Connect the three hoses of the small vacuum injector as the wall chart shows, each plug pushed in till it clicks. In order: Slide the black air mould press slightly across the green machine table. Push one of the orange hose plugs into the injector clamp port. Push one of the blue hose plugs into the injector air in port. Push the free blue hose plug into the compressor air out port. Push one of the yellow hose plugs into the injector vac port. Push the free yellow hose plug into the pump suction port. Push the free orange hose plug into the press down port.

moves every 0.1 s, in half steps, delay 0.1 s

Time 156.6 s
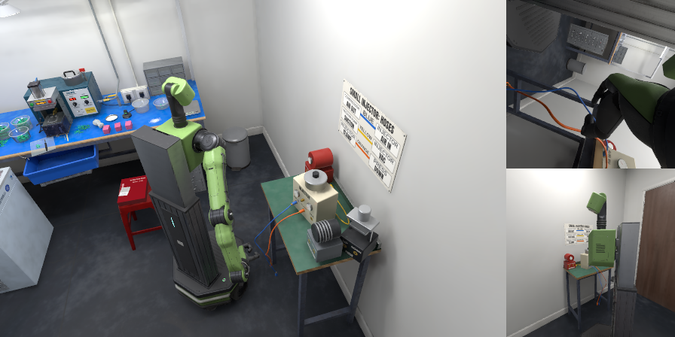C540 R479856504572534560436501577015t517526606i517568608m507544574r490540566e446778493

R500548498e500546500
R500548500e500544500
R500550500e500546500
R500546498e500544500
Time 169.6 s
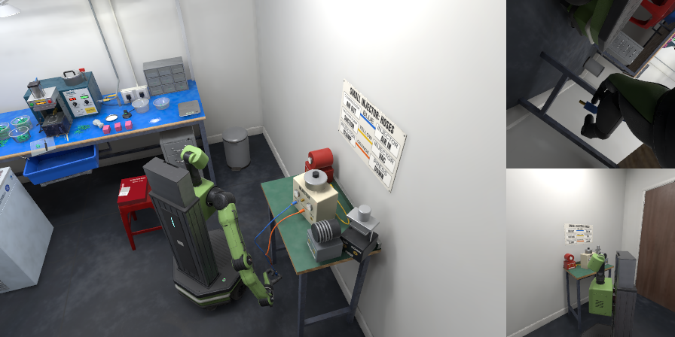C540 R507954532575507565434512574014t517526606i518567608m506544574r490540566e459883504

Rt500504500i500496500m500500501
R500500500500500502500t500503501i500496501m500500501r500500501
Ri500495500
R500500500500500500500t500502500i501495500
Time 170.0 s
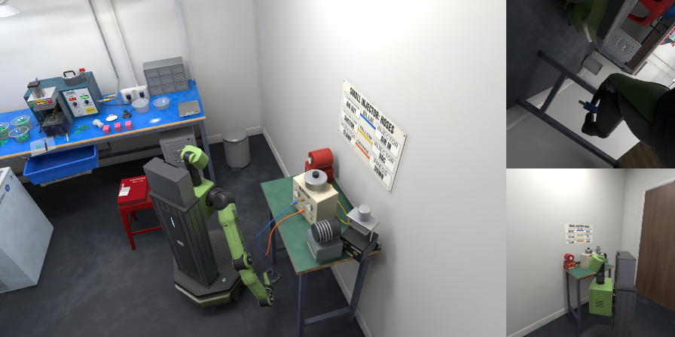C540 R507954532576507565435509575008t517530606i518562608m506544574r490540566e459884505

Rt500503500i501495500
Rt500503500i501495500
Rt501508496i501491495m500500499r500500499
Rt502517490i503484489m500500497r500500497
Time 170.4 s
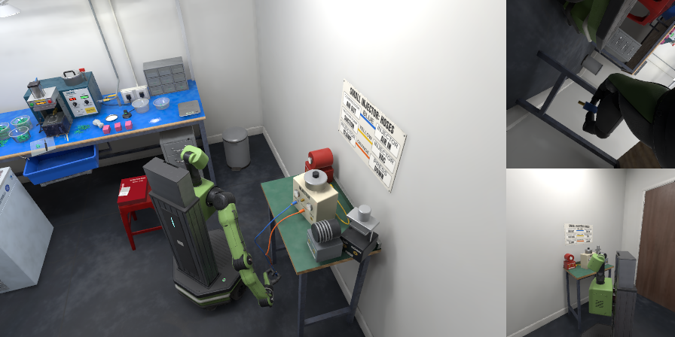C540 R507954532576507565435509575003t517533607i519558609m506544574r490541566e459884505

Rt503524484i505477482
Ri505478484m500500497r500500497
Rm500500497r500500497
Rt502519489i503485490m500501498
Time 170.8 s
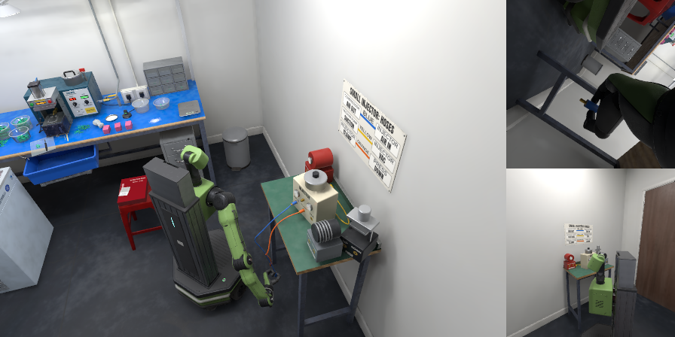C540 R507954532576507565435509575000t518538604i520550605m506544568r490541563e459884505

Rt501515492i502488493m500501498r500500497
Rm500501498
Rt502517490i503486490m500500498r500501497
Rr500501497
